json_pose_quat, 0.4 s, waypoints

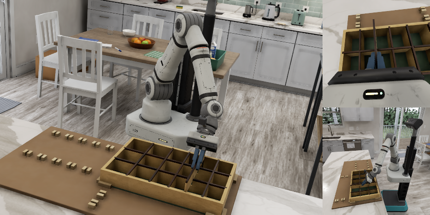R 474 413 108, 67 13 -73, 19 -98 0, 5. Base. Camera 1666 880 835, -82 -44 -38, -50 86 11
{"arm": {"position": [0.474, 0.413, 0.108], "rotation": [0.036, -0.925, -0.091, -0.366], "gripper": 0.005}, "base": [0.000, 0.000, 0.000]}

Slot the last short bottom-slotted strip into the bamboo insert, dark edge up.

{"arm": {"position": [0.474, 0.413, 0.081], "gripper": 0.000}}
